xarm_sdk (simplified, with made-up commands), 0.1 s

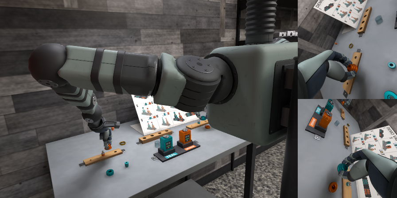R 480 -243 85, 1 0 -100, 59 81 0, 19, tips 12 22 104, 20 52 106, 5 54 106, -8 34 50. L 495 299 82, 0 0 -100, -86 50 0, 18, tips 13 -23 104, 19 -55 105, 5 -54 105, -8 -34 50. Base. Camera -240 497 451, 85 -48 -24, -50 -86 -7
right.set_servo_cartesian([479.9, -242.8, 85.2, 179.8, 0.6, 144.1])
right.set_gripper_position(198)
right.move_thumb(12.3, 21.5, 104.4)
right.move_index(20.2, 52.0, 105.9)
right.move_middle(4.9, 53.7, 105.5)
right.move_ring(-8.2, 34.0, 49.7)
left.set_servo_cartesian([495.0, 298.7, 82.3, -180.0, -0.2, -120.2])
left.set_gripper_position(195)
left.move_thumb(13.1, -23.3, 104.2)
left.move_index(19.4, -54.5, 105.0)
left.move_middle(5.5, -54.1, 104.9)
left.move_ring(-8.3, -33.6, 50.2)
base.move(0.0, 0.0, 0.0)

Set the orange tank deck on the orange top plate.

right.set_servo_cartesian([434.1, -247.8, 104.5, 179.8, 0.1, 158.6])
right.set_gripper_position(43)
right.move_thumb(13.7, 32.9, 101.7)
right.move_index(19.3, 45.0, 103.3)
right.move_middle(5.3, 46.7, 102.7)
right.move_ring(-8.2, 34.0, 48.3)
left.set_servo_cartesian([460.2, 249.5, 99.7, -180.1, -0.3, -120.5])
left.set_gripper_position(37)
left.move_thumb(13.9, -33.9, 101.4)
left.move_index(18.6, -49.0, 103.4)
left.move_middle(5.1, -48.3, 102.6)
left.move_ring(-8.3, -34.6, 48.2)
base.move(0.2, 0.1, 0.0)
